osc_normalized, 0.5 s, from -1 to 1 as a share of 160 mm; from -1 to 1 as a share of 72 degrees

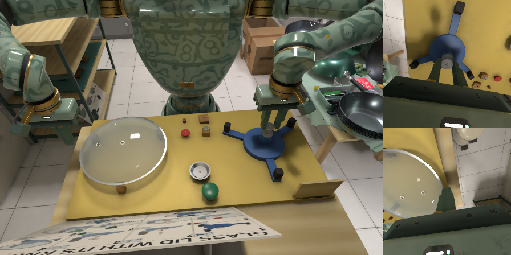R 515 -283 106, 1 0 -100, 13 -99 0, 0. L 440 250 111, 0 0 -100, 14 -99 0, 27. Base. Camera 885 71 573, -67 -5 -74, -6 100 -2

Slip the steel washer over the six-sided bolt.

[0.000, 0.000, 0.000, 0.000, 0.000, 0.000, 0.99, -0.001, 0.001, -0.076, 0.000, 0.000, 0.000, 1.00, 0.000, 0.000, 0.000]
